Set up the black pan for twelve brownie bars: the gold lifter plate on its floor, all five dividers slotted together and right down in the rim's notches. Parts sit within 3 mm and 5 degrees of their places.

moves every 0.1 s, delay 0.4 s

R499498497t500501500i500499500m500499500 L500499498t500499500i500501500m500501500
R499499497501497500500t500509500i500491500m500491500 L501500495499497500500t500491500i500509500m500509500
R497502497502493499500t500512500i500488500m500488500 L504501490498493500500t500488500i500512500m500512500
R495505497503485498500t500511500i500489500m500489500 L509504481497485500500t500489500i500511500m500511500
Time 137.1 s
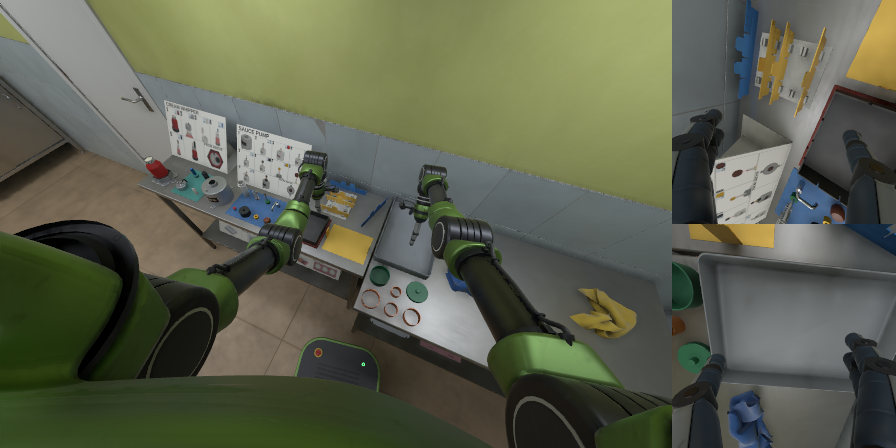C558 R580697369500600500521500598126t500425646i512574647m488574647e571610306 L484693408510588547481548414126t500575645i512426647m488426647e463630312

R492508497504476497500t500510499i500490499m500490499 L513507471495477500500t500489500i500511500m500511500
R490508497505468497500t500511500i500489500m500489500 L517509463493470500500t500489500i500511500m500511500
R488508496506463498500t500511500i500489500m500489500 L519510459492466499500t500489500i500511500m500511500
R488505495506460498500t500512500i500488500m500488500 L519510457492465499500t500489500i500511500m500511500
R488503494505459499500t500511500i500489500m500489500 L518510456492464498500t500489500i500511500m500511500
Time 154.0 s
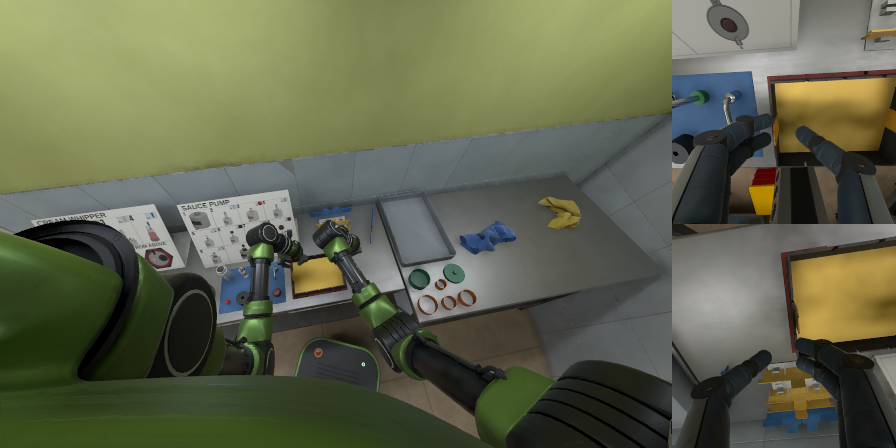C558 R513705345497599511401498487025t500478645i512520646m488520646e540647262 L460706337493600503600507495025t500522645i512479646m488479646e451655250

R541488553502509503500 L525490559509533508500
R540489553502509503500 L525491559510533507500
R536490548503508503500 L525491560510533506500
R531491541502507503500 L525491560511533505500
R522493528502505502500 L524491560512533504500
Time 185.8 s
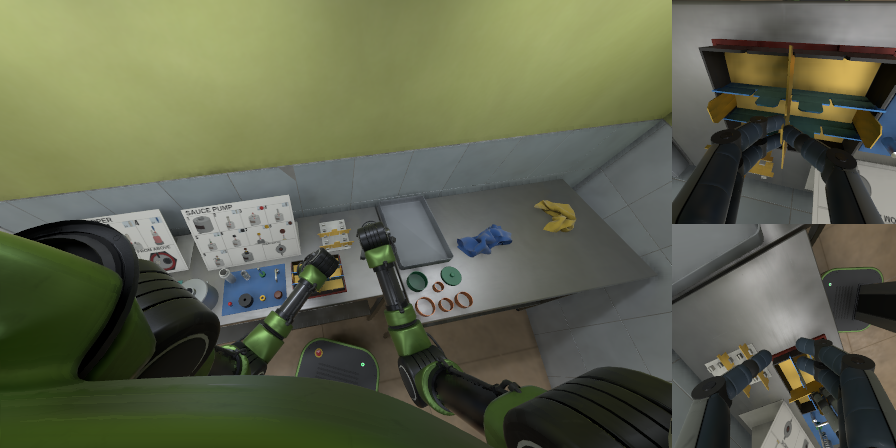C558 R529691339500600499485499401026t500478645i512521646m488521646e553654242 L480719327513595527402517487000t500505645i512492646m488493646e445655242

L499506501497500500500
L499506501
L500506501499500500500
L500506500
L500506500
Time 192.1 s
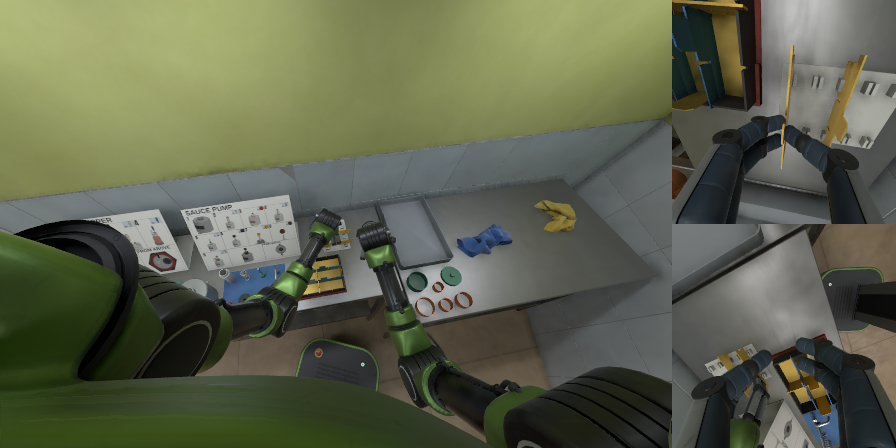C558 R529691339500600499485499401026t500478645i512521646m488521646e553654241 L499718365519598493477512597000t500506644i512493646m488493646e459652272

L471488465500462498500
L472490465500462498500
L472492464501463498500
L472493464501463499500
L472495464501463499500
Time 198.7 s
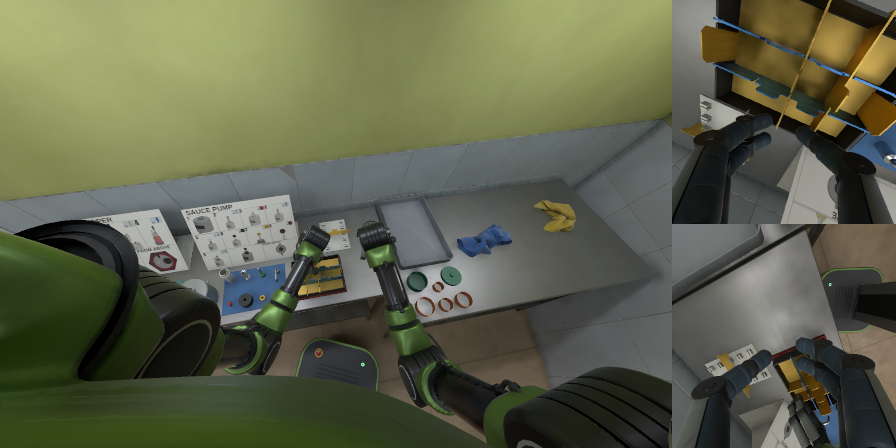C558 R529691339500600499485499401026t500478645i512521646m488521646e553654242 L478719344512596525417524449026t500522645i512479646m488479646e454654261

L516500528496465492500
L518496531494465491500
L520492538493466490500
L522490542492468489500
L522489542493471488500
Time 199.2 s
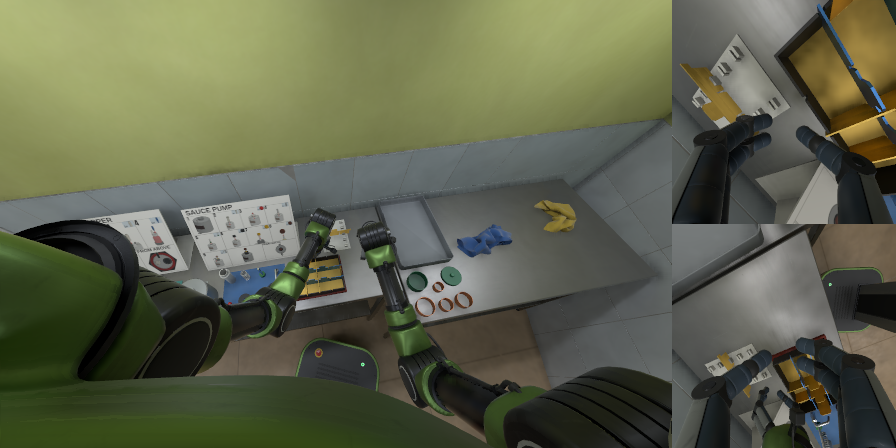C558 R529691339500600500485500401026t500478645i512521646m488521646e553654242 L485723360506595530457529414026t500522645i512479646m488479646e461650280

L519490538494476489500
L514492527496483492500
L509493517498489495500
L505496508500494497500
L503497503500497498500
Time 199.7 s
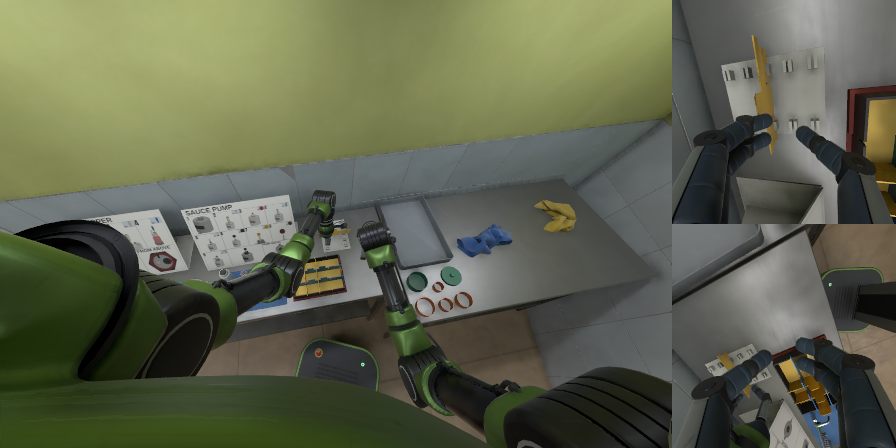C558 R529691339500600499485499401026t500478645i512521646m488521646e553654241 L494721376508597523507522403026t500522645i512479646m488479646e465638302

hold
hold
hold
L501505499t500496500i500504500m500504500
L502511498t500495500
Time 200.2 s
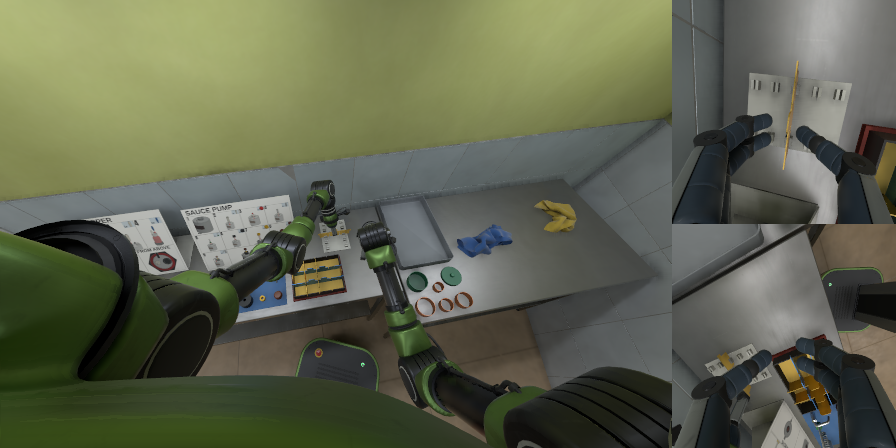C558 R529691339500600499485500401026t500478645i512521646m488521646e553654241 L497719383511597521522519404026t500522645i512479646m488479646e466633309

L502517498t500495500i500504500m500504500
L501517498501500500500t500495500i500504500m500504500
L500514498t500495500i500504500m500504500
L500509498t500495500i500504500m500504500
Lt500495500i500505500m500504500
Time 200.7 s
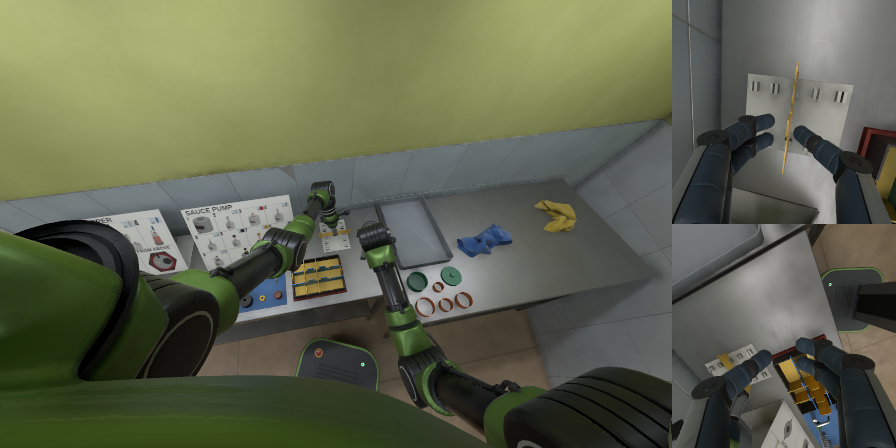C558 R529691339500600499485499401026t500478645i512521646m488521646e553654241 L498722383512597521522518404018t500518645i512483646m488483646e467631311

Lt500495500i500504500m500504500
L500499498t500495500i500505500m500505500
Lt500495500i500505500m500505500
Li500505500m500505500
Lt500499500i500501500m500501500
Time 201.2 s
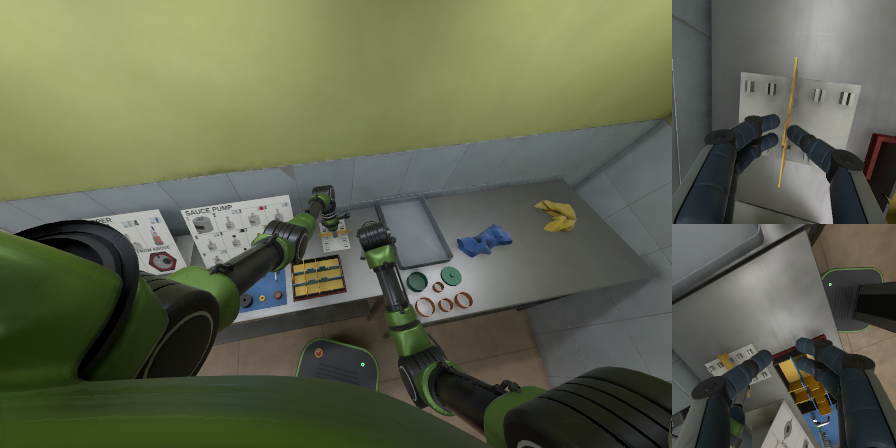C558 R529691339500600499485499401026t500478645i512521646m488521646e553654241 L498726383512597522522519404005t500510646i512489646m488488646e467629313

Lt500489494i500508496m500507496
L500498498t500480488i500515492m500515492
L500491499t500474483i500520489m500520489
L500481498500499500500t500476485
L499472491500493500500
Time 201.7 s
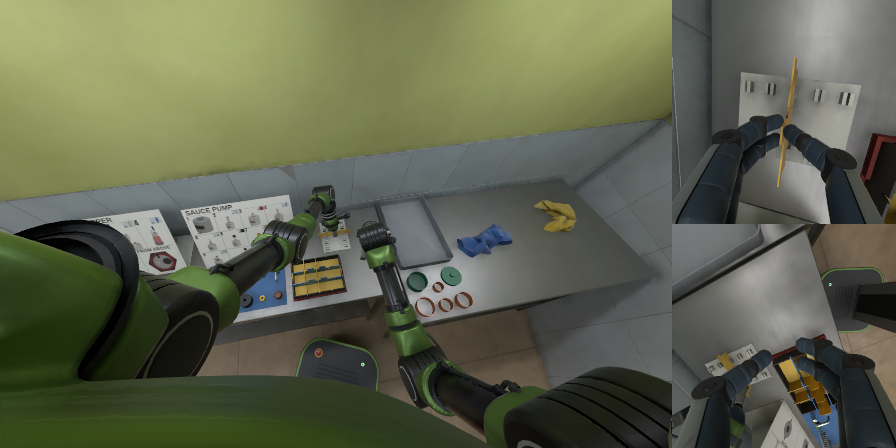C558 R529691339500600499485499401026t500478645i512521646m488521646e553654241 L498726383512597522522519404000t500507646i512491647m488491647e467629313

L498466482500486501500
L497470471500477502500i500520490
L497478463500470502500
L497486458499465502500
L496490456499463502500
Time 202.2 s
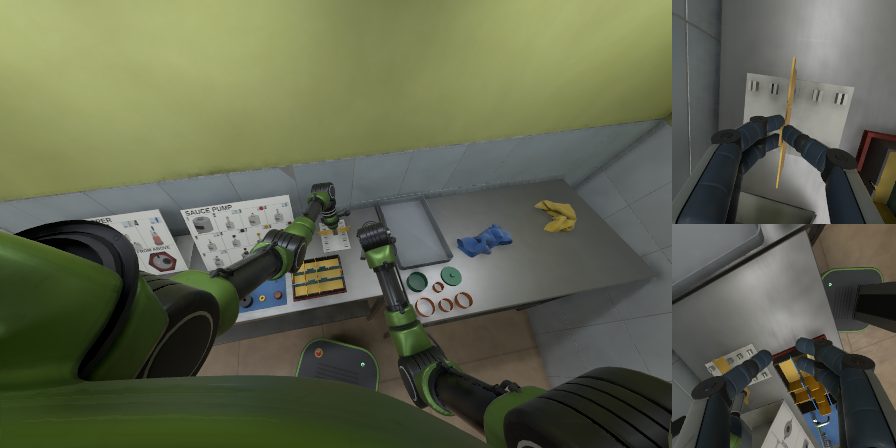C558 R529691338500600499485499401026t500478645i512521646m488521646e553654241 L498719381510597522528519406000t500505644i512492646m488492646e465636304

L496491457499463502500
L497492457499463502500
L497492458498463501500
L497492457498463501500
L496492458498464501500
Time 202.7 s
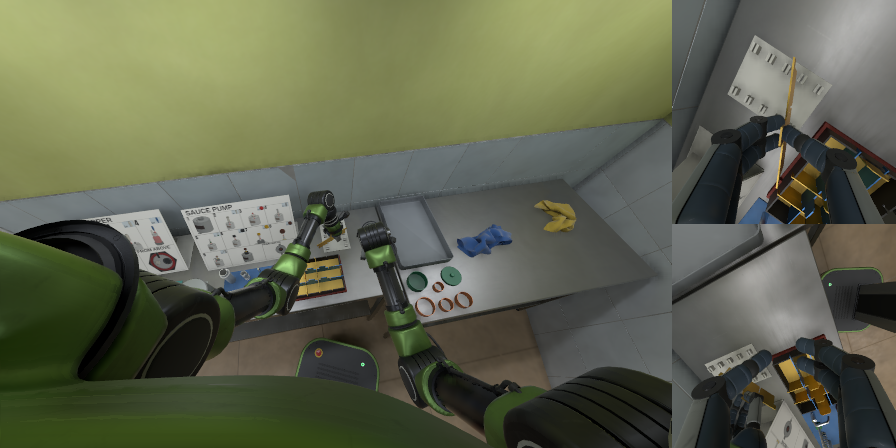C558 R529691339500600499485499401026t500478645i512521646m488521646e553654241 L496712365495597523569520430000t500505644i512492646m488492646e460649282

L496493458498464501500
L496493458498464501500
L496495458497463501500
L496503464498468500500
L497514471498474500500
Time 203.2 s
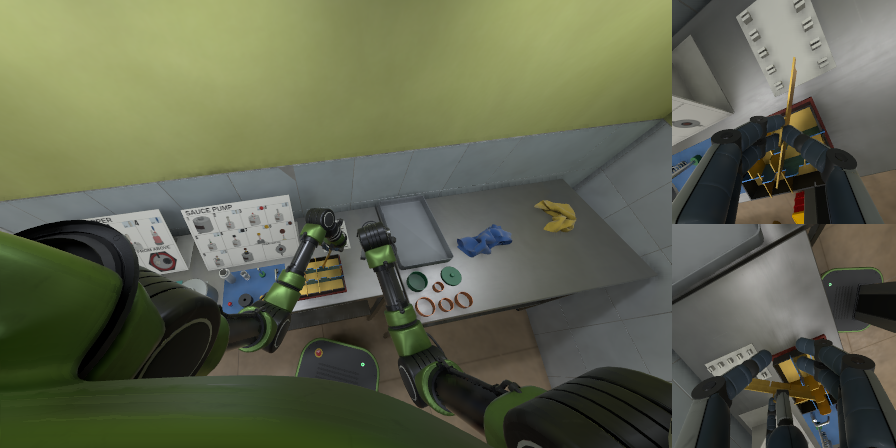C558 R529691339500600499485499401026t500478645i512521646m488521646e553654242 L494708347483597514595521475000t500505644i512492646m488492646e455654263

L498518482499484500500
L499517490
L500511496
L500507499
hold
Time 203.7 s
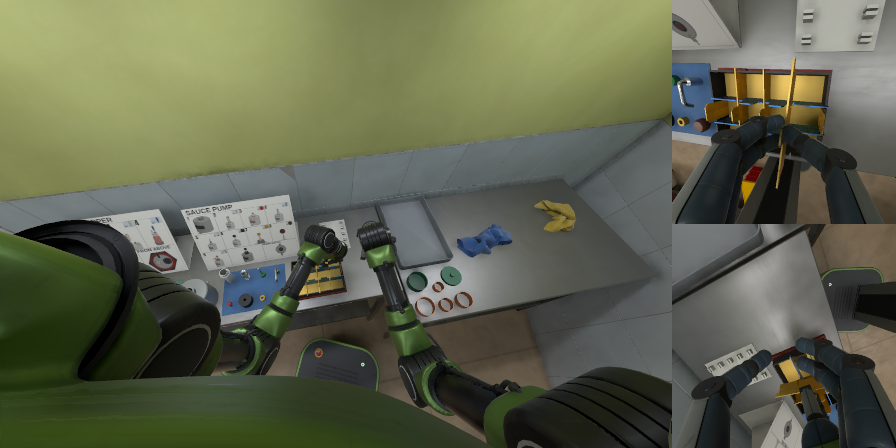C558 R529691339500600499485499401026t500478645i512521646m488521646e553654242 L493711333478598502596521517000t500505644i512492646m488492646e450655251

Lt500478487i500521489m500520490
hold
hold
L501499499
L502498500502500500500
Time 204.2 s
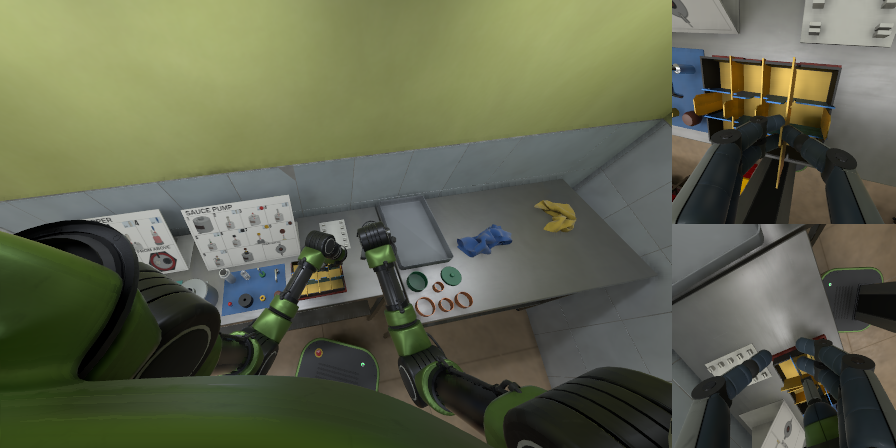C558 R529691339500600499485499401026t500478645i512521646m488521646e553654242 L493714332478598502596521519000t500505644i512492646m488492646e450655250

L503498501
L502499501502500500500
L501501500
L500502499
L500504499
L500505499
L500506499
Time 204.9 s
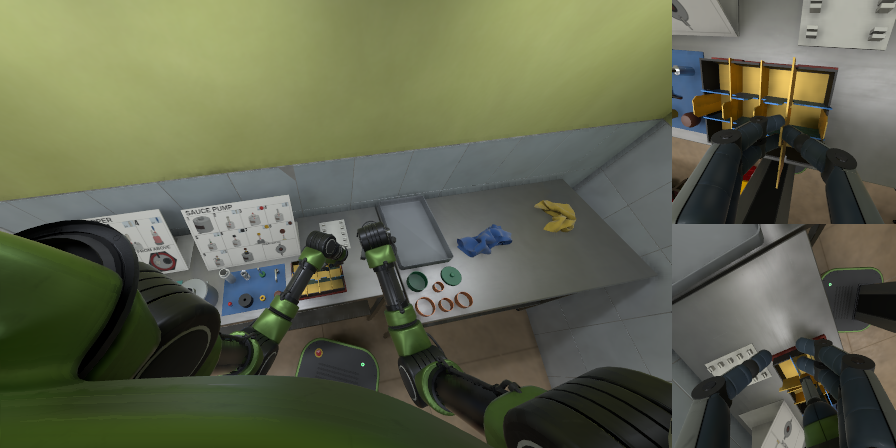C558 R529691339500600499485499401026t500478645i512521646m488521646e553654242 L494714333478598503596521520000t500505644i512492646m488492646e450655250

L500506499
L500506499
L500505501
L500504502
L499503502
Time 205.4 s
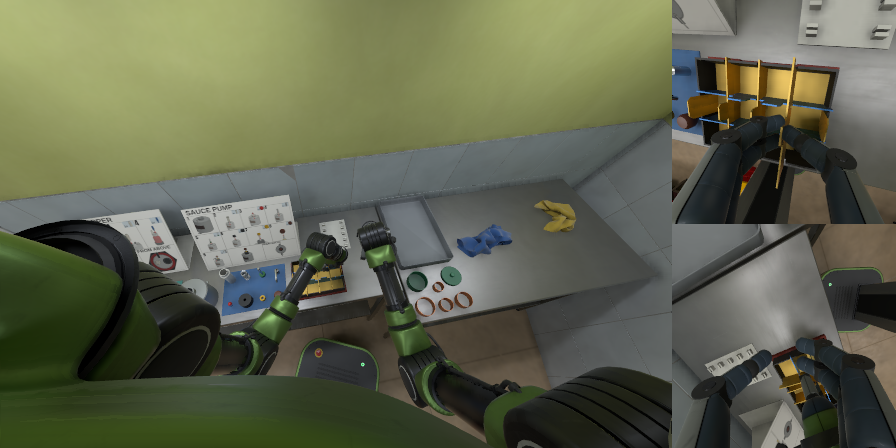C558 R529691339500600499485499401026t500478645i512521646m488521646e553654242 L494717333478598503596521520000t500505644i512492646m488492646e450655250

L499503501501499500500
L499504500503500501500
L500505498504500501500
L501506497506500501500
L501506496506500501500
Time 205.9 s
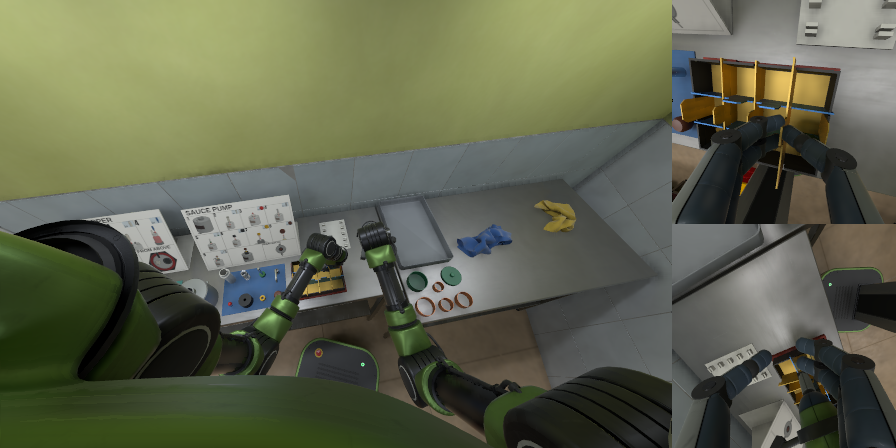C558 R529691339500600499485499401026t500478645i512521646m488521646e553654242 L493719333478598504596521520000t500505644i512492646m488492646e450655251

L500506496505500501500
L500506496504500501500
L500507497503500500500
L501507497503500500500
L501507497
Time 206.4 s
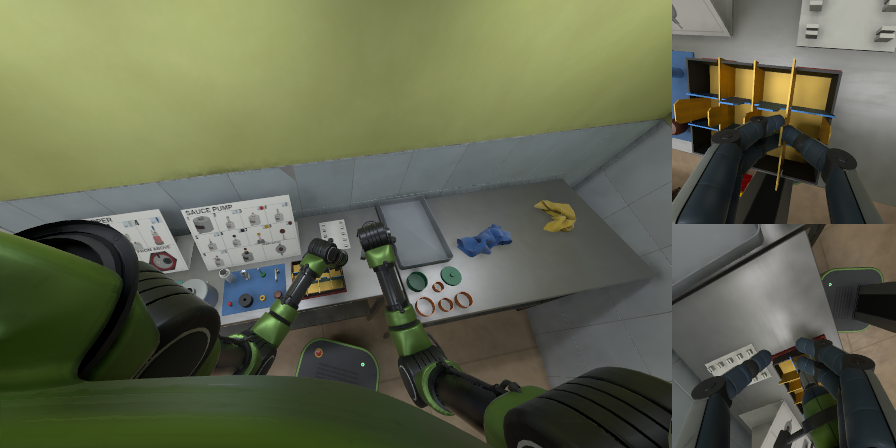C558 R529691339500600499485499401026t500478645i512521646m488521646e553654242 L494721333477597510595521521000t500505644i512492646m488492646e449655248

L500506498
L500506498
L500506499
L500505499
hold
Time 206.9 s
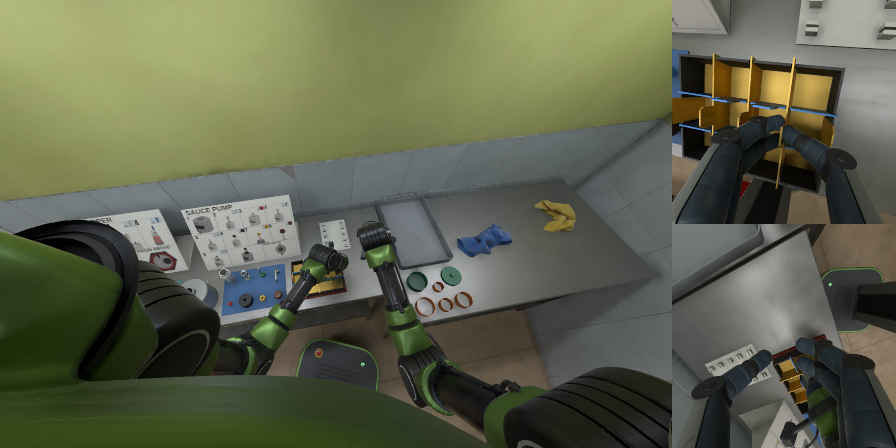C558 R529691339500600499485499401026t500478645i512521646m488521646e553654242 L494724332476596514595520522000t500505644i512492646m488492646e448655246

Lt500479488i500521488m500521489
hold
hold
L500500499t500487493i500513493m500513494
L500499499t500498499i500502499m500502499
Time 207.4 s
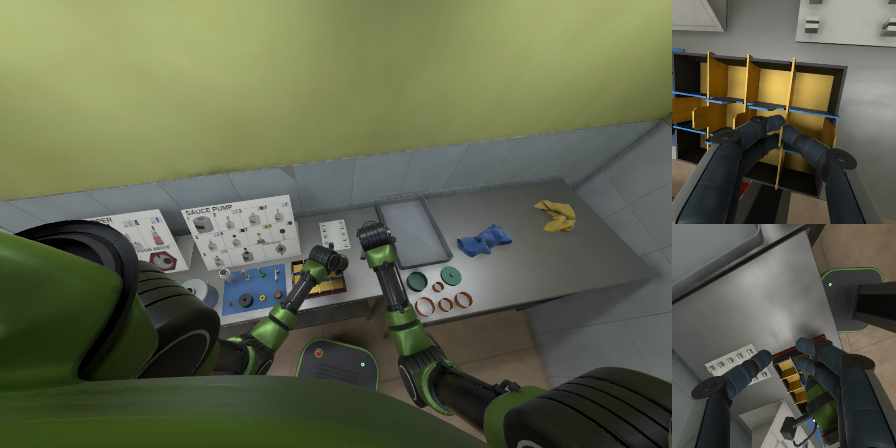C558 R529691339500600500485500401026t500478645i512521646m488521646e553654242 L494726332476596514595520522000t500505644i512492646m488492646e448655247

Lt500501500i500499500m500499500
Lt500502500i500498500m500498500
Lt500503500i500497500m500497500
L500498498t500507500i500494500m500494500
L500491499t500514500i500489500m500488500
L500482498m500491500
L501466494t500508501
L502454488
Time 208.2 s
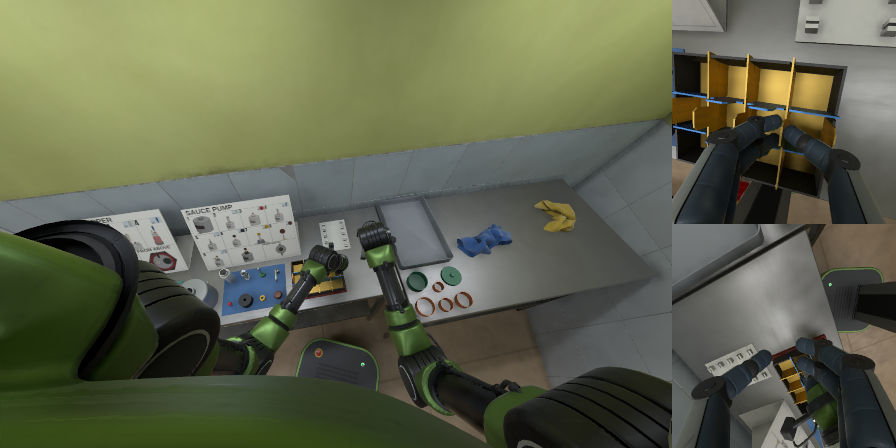C558 R529691339500600499485499401026t500478645i512521646m488521646e553654242 L494726332476596514595520522005t500510645i512488646m488488646e448655246

L503452483
L503459481
L502472484
L502483489
L501491494
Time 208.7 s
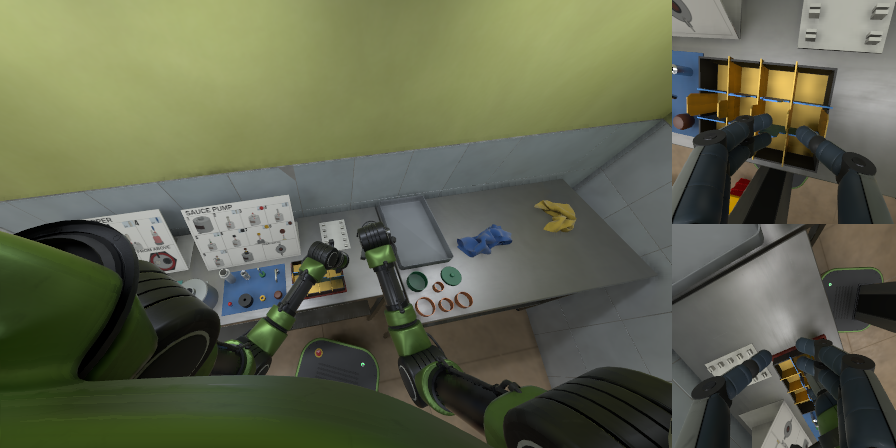C558 R529691339500600499485499401026t500478645i512521646m488521646e553654242 L494712329477596514595520522026t500522646i512479646m488479646e446655243

hold
hold
hold
hold
hold
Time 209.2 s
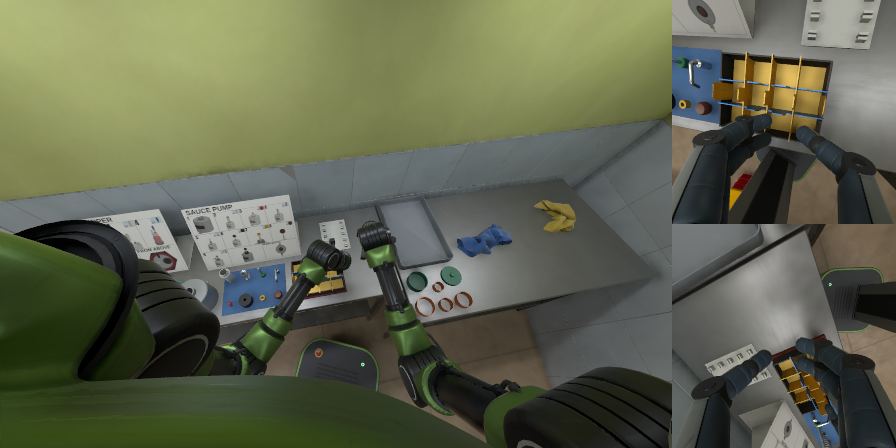C558 R529691339500600499485499401026t500478645i512521646m488521646e553654242 L495704325476596514595520522026t500522646i512479646m488479646e444654242

hold
hold
hold
hold
hold
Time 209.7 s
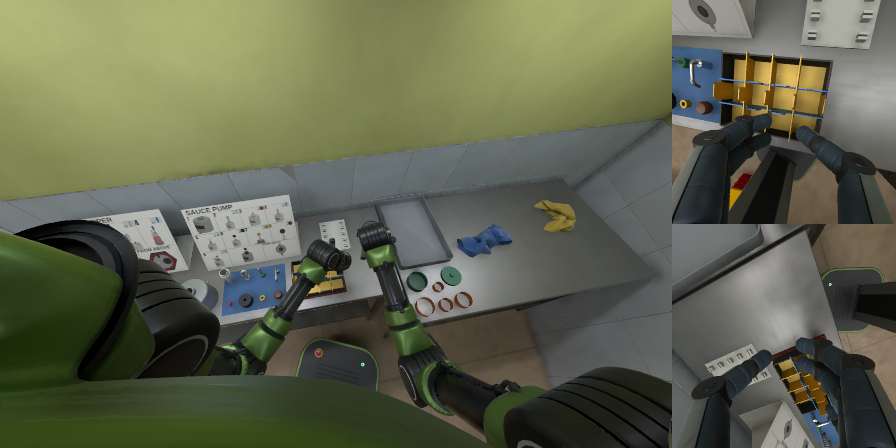C558 R529691339500600499485499401026t500478645i512521646m488521646e553654242 L495704325476596514595520522026t500522646i512479646m488479646e444654242

hold
hold
hold
hold
hold
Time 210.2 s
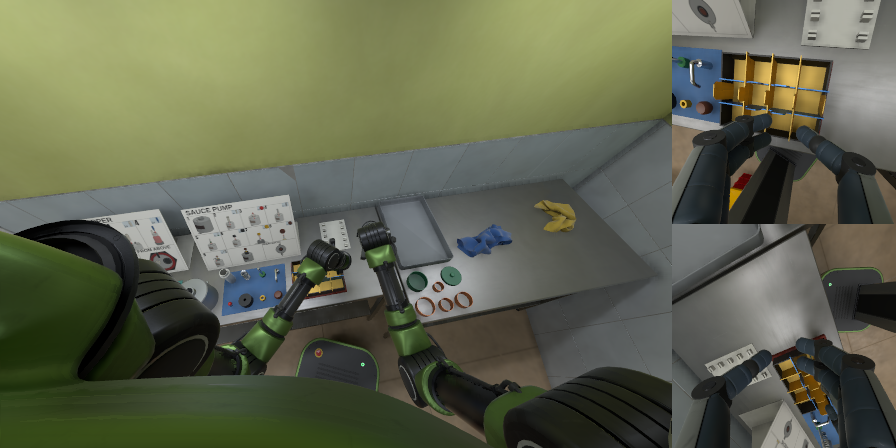C558 R529691339500600499485499401026t500478645i512521646m488521646e553654242 L495704325476596514595520522026t500522646i512479646m488479646e444654242

done
